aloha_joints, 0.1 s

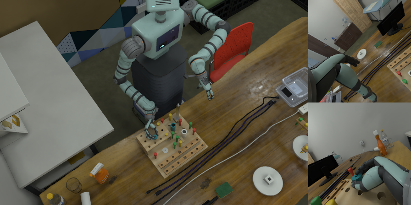R joints -12 19 -8 100 95 54 -25, 424 -406 103, 97 -3 -25, 0 -99 12, 21, tips 12 23 104, 18 52 104, 3 60 105. L joints 110 21 -79 80 101 -99 115, 508 -101 399, 0 0 -100, -100 0 0, 81, tips 13 10 103, 18 -89 104, 3 -89 105. Torso joints 307. Base. Camera 1013 -851 1809, -40 30 -87, 65 76 -3
[1.921, 0.363, -1.383, 1.396, 1.756, -1.727, 2.007, 1.00, 0.013, 0.010, 0.103, 0.018, -0.089, 0.104, 0.003, -0.089, 0.105, -0.211, 0.330, -0.145, 1.751, 1.657, 0.938, -0.432, 0.26, 0.012, 0.023, 0.104, 0.018, 0.052, 0.104, 0.003, 0.060, 0.105, 0.307, 0.000, 0.000, 0.000]

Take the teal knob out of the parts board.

[1.921, 0.362, -1.383, 1.396, 1.756, -1.727, 2.008, 1.00, 0.013, 0.010, 0.103, 0.018, -0.089, 0.104, 0.003, -0.089, 0.105, -0.201, 0.321, -0.159, 1.689, 1.534, 0.944, -0.324, 0.06, 0.012, 0.033, 0.102, 0.018, 0.050, 0.103, 0.004, 0.052, 0.103, 0.307, 0.000, 0.000, 0.000]
